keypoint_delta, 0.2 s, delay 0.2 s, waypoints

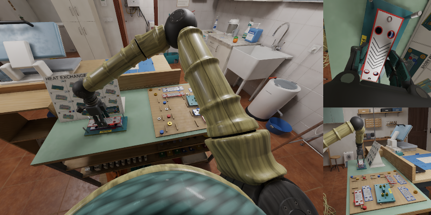R -358 530 410, 1 100 0, -16 0 99, 55. Base. Head -19 46. Camera 597, 0 71 70, 100 0 0

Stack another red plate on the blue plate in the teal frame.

R500528500499500509501499492 B500500500 E503498
